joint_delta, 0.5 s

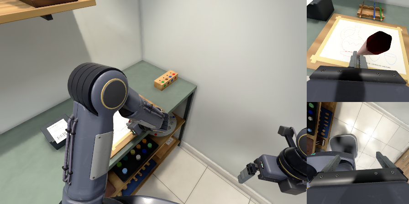R joints -16 -21 -8 126 -23 79 13, 240 -271 165, 0 0 -100, 0 -100 0, 110. L joints -34 42 -13 114 -72 66 144, 450 221 40, 29 72 -63, 93 -38 -1, 6. Torso joints 451. Base. Camera 50 16 628, 69 14 -71, 20 -98 0

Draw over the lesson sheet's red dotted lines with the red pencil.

R500500500499500500500500 L498510506483509500493494 B500500500
